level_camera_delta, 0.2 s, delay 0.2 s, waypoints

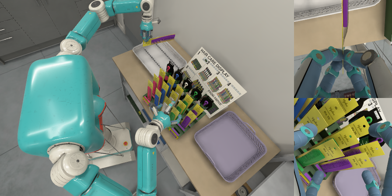R 137 651 271, 55 45 71, 81 -8 -58, 88, tips 0 -50 123, 50 0 123, 0 51 123, -51 0 123. L 19 681 803, 1 98 -19, 94 -7 -34, 0, tips 0 6 122, 6 0 122, 0 -6 123, -6 0 123. Base. Camera 981, 3 89 46, 100 -4 0

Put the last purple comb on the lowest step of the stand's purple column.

R500419509464455480501t500501500i499500500m500500500r500500500 L508412417480515496500t500480485i473500478m500529475r530500474 B499500500
